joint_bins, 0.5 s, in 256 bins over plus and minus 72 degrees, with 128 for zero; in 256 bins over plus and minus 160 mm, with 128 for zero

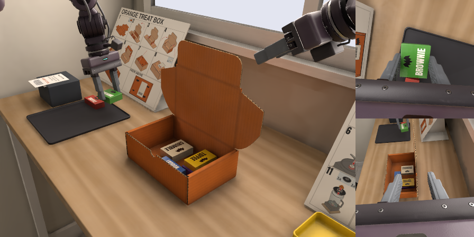R joints 82 62 -96 84 -51 48 31, 524 -212 306, -1 82 -58, 100 2 1, 46. L joints 73 59 -112 88 -44 3 37, 451 304 75, 5 -23 -97, -98 -18 -1, 49. Torso joints 903. Base. Camera 38 -542 471, 56 69 -47, 78 -63 0

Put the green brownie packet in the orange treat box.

128 128 128 127 128 128 128 107 119 125 143 160 123 82 235 90 128 128 128 128
